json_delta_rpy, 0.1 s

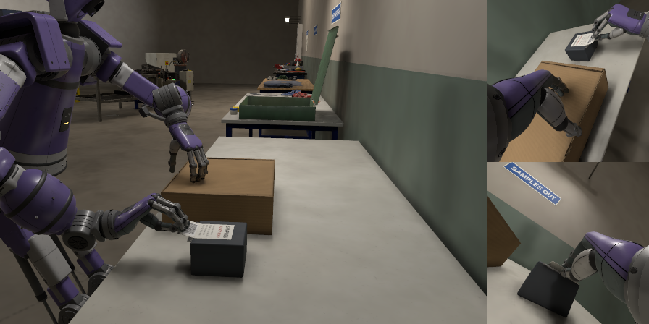R 480 -355 888, 91 2 -40, 40 1 91, 0, tips 15 39 125, 21 49 125, 4 51 124, -12 50 122. L 415 -75 922, -9 2 -100, -81 58 9, 80, tips 15 1 124, 21 -94 125, 4 -94 125, -13 -95 122. Base. Camera 685 -1186 1251, -9 96 -25, 100 9 1

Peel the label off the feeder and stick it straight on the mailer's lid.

{"right": {"position": {"x": 0.6, "y": 0.0, "z": 2.7}}}
